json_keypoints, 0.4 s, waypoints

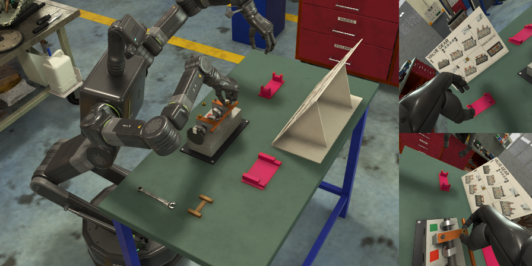R 484 19 991, -1 0 -100, 85 53 -1, 0, tips 13 36 123, 16 58 125, 6 44 66, -10 40 58, -21 40 53. L 568 284 1062, 0 0 -100, -93 37 0, 46, tips 14 -16 125, 24 -76 125, 6 -77 125, -10 -40 66, -21 -39 59. Camera 797 -1372 2119, -22 71 -67, 97 23 -7
{"right": {"points": [484.8, 18.8, 1111.1, 475.2, 13.5, 991.1, 492.2, 24.1, 991.0], "thumb": [13.4, 35.8, 123.4], "index": [15.9, 57.7, 124.9], "middle": [6.4, 44.1, 66.1], "ring": [-9.8, 40.5, 58.3], "little": [-21.5, 40.0, 53.0]}, "left": {"points": [568.1, 284.2, 1181.9, 537.6, 296.3, 1062.0, 598.5, 271.9, 1061.9], "thumb": [14.5, -16.1, 124.8], "index": [23.9, -76.4, 125.1], "middle": [6.0, -77.1, 124.9], "ring": [-10.1, -39.9, 66.3], "little": [-21.0, -39.1, 59.3]}}

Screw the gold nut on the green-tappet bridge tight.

{"right": {"points": [483.5, 18.9, 1111.4, 474.1, 22.2, 991.4, 492.8, 15.2, 991.4], "thumb": [17.2, 47.9, 119.9], "index": [17.7, 45.6, 120.3], "middle": [6.4, 44.6, 62.9], "ring": [-9.9, 41.1, 57.1], "little": [-21.4, 40.9, 51.4]}, "left": {"points": [567.8, 283.9, 1182.1, 537.1, 296.4, 1062.1, 598.5, 271.7, 1062.1], "thumb": [14.6, -15.8, 124.0], "index": [24.0, -76.5, 125.1], "middle": [5.9, -77.2, 124.9], "ring": [-10.2, -40.1, 65.6], "little": [-20.6, -39.1, 59.5]}}
